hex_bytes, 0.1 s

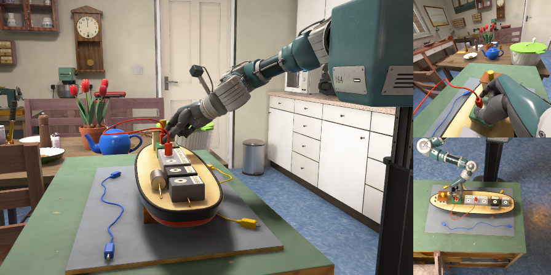R -112 174 919, -69 69 -19, -31 -4 95, 13, tips 15 27 124, 15 68 126, 6 43 72, -10 41 64, -21 39 58. Camera 1136, 0 19 98, 100 0 0

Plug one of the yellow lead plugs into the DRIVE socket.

800800800800800800DD88008008008008008008008008008008008008037F1808
